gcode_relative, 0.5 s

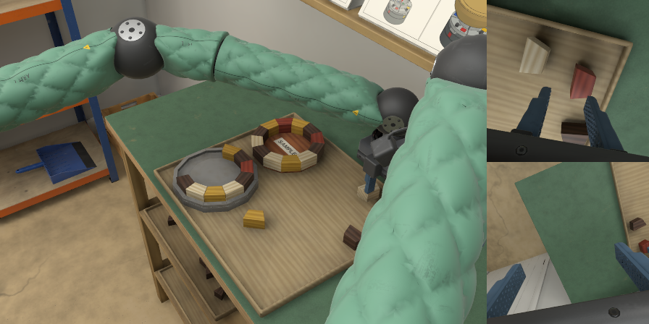R 835 -344 336, 0 0 -100, 0 100 0, 110. L 995 -73 72, -1 0 -100, 13 -99 0, 42. Camera 451 -649 823, 29 70 -66, 91 -42 -4

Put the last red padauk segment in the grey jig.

T1 G91 G1 X-0.4 Y0.9 Z0.5
T2 G91 G1 X9.1 Y-14.1 Z-0.1 A-0.2 B0.2 C2.1 S41.7
